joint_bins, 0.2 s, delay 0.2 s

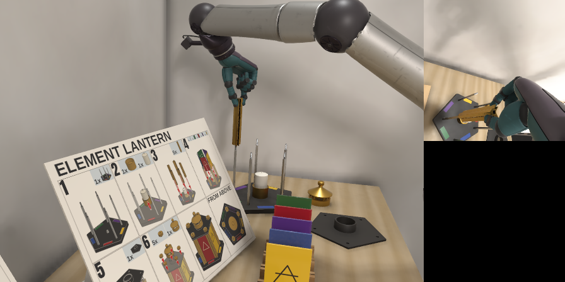R joints -5 60 -57 45 9 100 82, 582 -238 1080, -18 10 -98, -51 -86 0, 6, tips 17 32 124, 17 61 125, 6 45 62, -11 43 56, -22 42 51. Torso joints 685. Base. Camera 432 821 1255, 20 -94 -26, -98 -21 3

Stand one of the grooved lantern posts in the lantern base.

127 129 128 130 129 126 128 0 128 128 128 128 128 128 128 128 128 128 128 128 128 128 128 128 128 128 128
